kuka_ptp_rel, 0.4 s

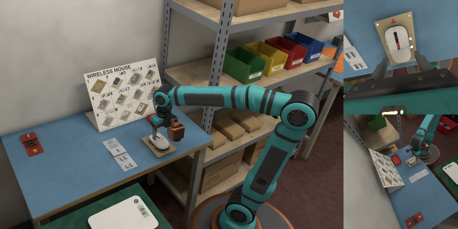R joints -3 -13 120 0 72 -151, 513 26 880, 0 0 -100, -44 -90 0, 71. Camera -23 1037 1829, 36 -73 -58, -87 -49 8

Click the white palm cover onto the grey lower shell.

PTP_REL {A1 -0.10, A2 -3.75, A3 -2.38, A4 0.00, A5 6.14, A6 0.08}
